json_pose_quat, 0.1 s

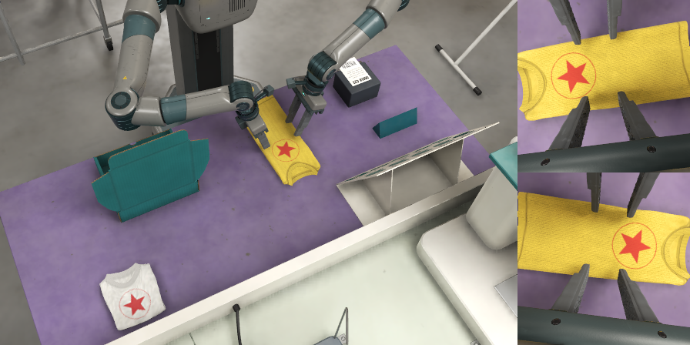R 574 -82 50, 0 29 -96, 100 0 0, 49. L 575 37 49, 0 -29 -96, -100 0 0, 49. Base. Camera 1621 -663 1669, -48 26 -84, 45 89 2
{"right": {"position": [0.574, -0.082, 0.050], "rotation": [0.103, -0.700, -0.699, -0.104], "gripper": 0.049}, "left": {"position": [0.575, 0.037, 0.049], "rotation": [0.106, 0.699, -0.699, 0.105], "gripper": 0.049}, "base": [0.000, 0.000, 0.000]}

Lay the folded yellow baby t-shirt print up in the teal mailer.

{"right": {"position": [0.574, -0.079, 0.033], "rotation": [0.104, -0.700, -0.699, -0.105]}, "left": {"position": [0.575, 0.035, 0.032], "rotation": [0.106, 0.698, -0.700, 0.106]}}
